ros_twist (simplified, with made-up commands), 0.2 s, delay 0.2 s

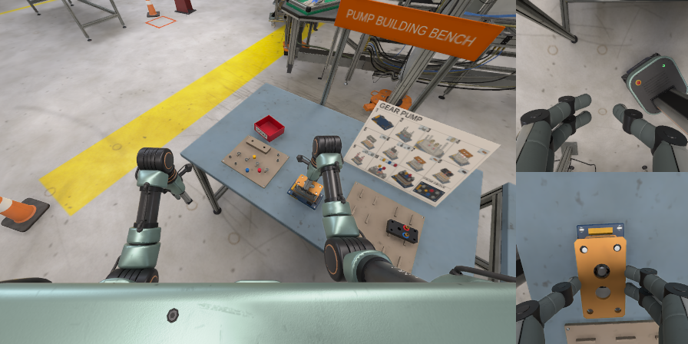R 522 -213 90, 1 0 -100, 81 -58 1, 49, tips 0 -33 145, 12 33 146, -12 33 146. L 445 279 122, 0 0 -100, -63 -77 0, 25, tips 0 22 145, 12 -21 147, -12 -20 147. Base. Head 0 56. Camera 125 0 777, 55 0 -83, 0 -100 0

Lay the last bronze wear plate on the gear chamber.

right_twist: {linear: {x: -0.002, y: 0.000, z: -0.025}, angular: {x: 0.00, y: 0.00, z: 0.00}}
right_gripper: {position: 0.034}
right_thumb: {thumb_x: 0.000, thumb_y: 0.000, thumb_z: 0.000}
right_index: {index_x: 0.000, index_y: 0.000, index_z: 0.000}
right_middle: {middle_x: 0.000, middle_y: 0.000, middle_z: 0.000}
left_twist: {linear: {x: 0.000, y: 0.000, z: 0.000}, angular: {x: 0.00, y: 0.00, z: 0.00}}
left_gripper: {position: 0.025}
left_thumb: {thumb_x: 0.000, thumb_y: 0.000, thumb_z: 0.000}
left_index: {index_x: 0.000, index_y: 0.000, index_z: 0.000}
left_middle: {middle_x: 0.000, middle_y: 0.000, middle_z: 0.000}
cmd_vel: {linear: {x: 0.000, y: 0.000}, angular: {z: 0.00}}
head: {pan: 0.00, tilt: 0.00}
